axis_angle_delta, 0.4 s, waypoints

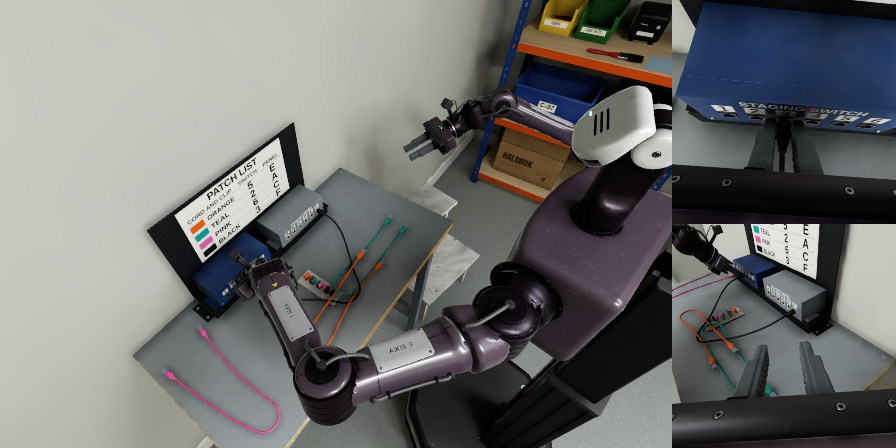R 555 -158 235, 42 82 -39, 89 -45 0, 30. L 652 426 72, 65 10 -75, 14 -99 -1, 15. Base. Camera 41 587 965, 50 -41 -76, -69 -72 -6

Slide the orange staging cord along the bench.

right position: -0.1 0.0 0.0
left position: -0.1 0.0 0.1; gripper: 2.8
base: 0.0 0.0 0.0
